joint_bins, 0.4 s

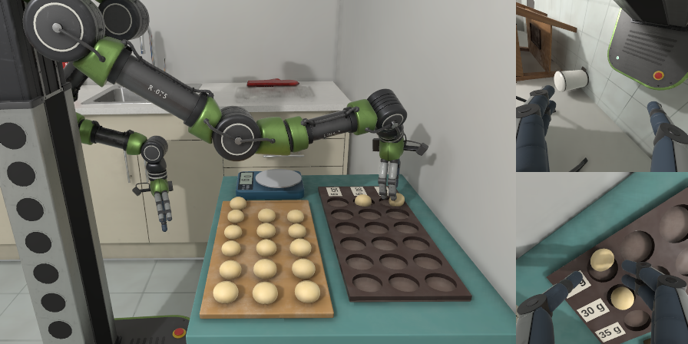R joints -6 47 54 31 -72 124, 780 -93 901, 9 -2 -100, -52 -85 -3, 55, tips 0 -37 145, 12 36 146, -12 35 146. L joints -5 -52 126 0 -74 -71, 147 129 713, 16 -63 -76, -19 74 -65, 126, tips 0 75 145, 12 -74 147, -12 -74 147. Torso joints 577. Base. Camera 383 -1051 1351, 5 93 -38, 100 -6 -2

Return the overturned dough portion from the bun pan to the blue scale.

132 125 136 145 106 72 113 128 128 128 128 128 128 128 128 128 128 128 128 128 128 128 255 128 128 128 128 128 128 128 128 128 128 128 128 128
